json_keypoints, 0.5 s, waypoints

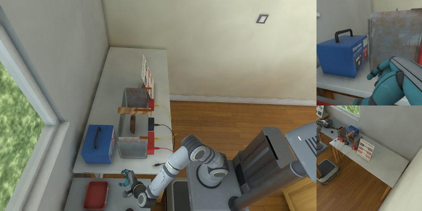R 556 44 914, 74 -13 -66, -10 -99 8, 29, tips 12 11 104, 13 68 106, 6 37 62. Base. Camera 429 379 1906, -6 -65 -76, -100 1 7
{"arm": {"points": [467.6, 59.3, 993.5, 558.7, 68.0, 912.0, 553.7, 19.3, 916.0], "thumb": [12.5, 10.7, 104.4], "index": [12.8, 68.0, 105.5], "middle": [5.7, 37.0, 62.1]}, "base": [0.0, 0.0, 0.000]}

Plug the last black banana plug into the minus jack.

{"arm": {"points": [536.5, -23.1, 961.0, 623.6, -24.8, 874.9, 617.0, -73.1, 883.5], "thumb": [12.6, 10.2, 104.4], "index": [12.8, 68.4, 105.5], "middle": [5.7, 37.0, 62.2]}, "base": [0.2, 0.2, 0.000]}
